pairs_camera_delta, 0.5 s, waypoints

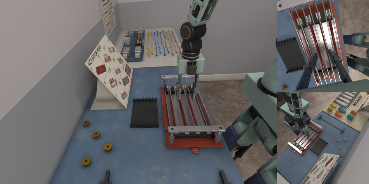R 216 11 756, 8 82 57, 100 -4 -8, 47. Base. Camera 564, -8 -81 -57

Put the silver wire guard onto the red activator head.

position x=+1 y=+9 z=+6 rotation rx=+0.0 ry=-0.3 rz=-0.1 grip=-9 | base forward=+0 left=+0 turn_left=+0.0
